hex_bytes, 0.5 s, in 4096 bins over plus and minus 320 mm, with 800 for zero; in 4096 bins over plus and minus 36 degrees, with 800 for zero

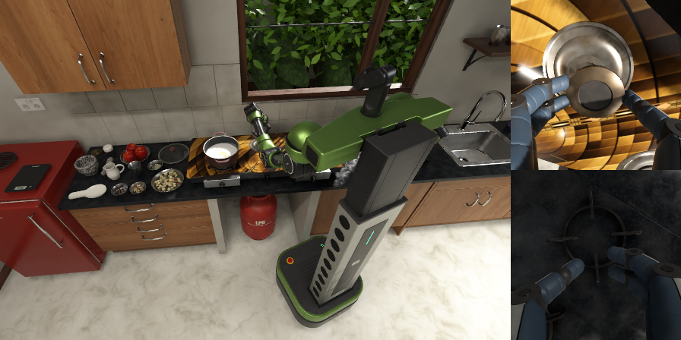R 1047 1109 1303, 30 93 24, 66 -2 -75, 26, tips 0 -22 146, 12 21 146, -12 21 146. L 32 1055 1362, 0 100 -1, 82 0 58, 55, tips 0 37 145, 12 -36 146, -12 -35 146. Base. Camera 1982, -1 71 71, 100 1 0

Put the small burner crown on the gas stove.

80680880E800800800CB38008008008008008008008008007F980C7FB800800800AEB80080080080080080080080080081983F800
